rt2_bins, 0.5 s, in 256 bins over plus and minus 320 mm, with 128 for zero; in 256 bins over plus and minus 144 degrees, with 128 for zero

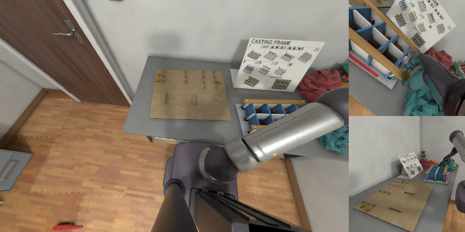R 315 -544 117, 0 0 -100, 97 25 -1, 20, tips 15 29 124, 24 63 125, 6 65 125, -10 40 60, -21 39 54. Base. Camera 3 160 672, 44 6 -90, 14 -99 0

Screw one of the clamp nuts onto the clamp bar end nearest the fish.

0 129 128 129 128 128 75 241 128 128 128 128 128 128 128 128 128 128 129 127 128 128 128 128 128 128
